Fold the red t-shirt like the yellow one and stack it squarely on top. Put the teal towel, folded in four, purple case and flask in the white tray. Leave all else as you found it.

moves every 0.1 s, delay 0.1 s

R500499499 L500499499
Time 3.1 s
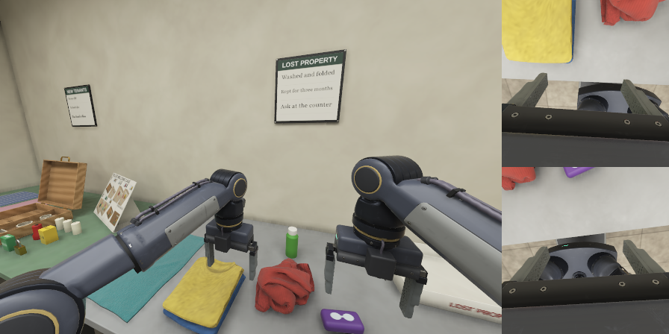C512 R552576313500600500593500464110e574548244 L487588343500600500593500464110e440549284 E521512

E495510
E481535
R500500499 E463568
E447598
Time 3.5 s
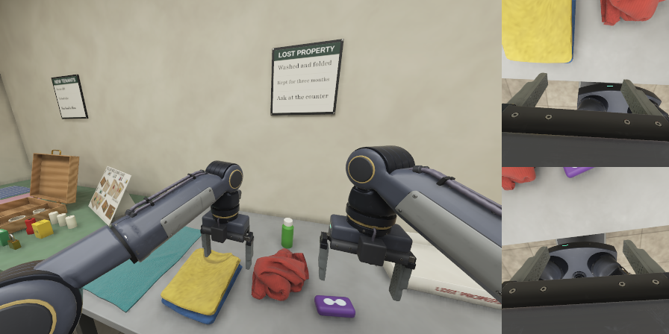C518 R547573316500600500595500470110e573546249 L480585342500600500595500470110e437547280 E517518

E438615
E439613
E451591
E470556
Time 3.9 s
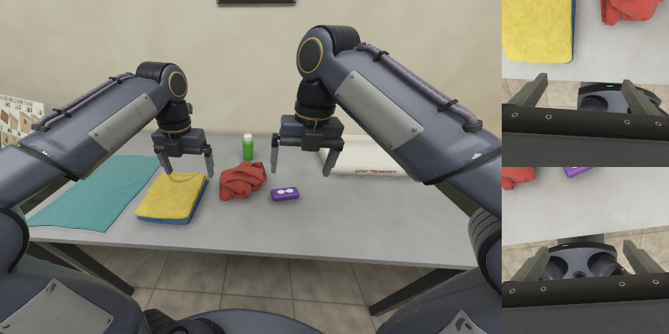C545 R523563328500600500600500494110e565535270 L452575337500600500600500495110e425536266 E503545

hold
hold
hold
hold
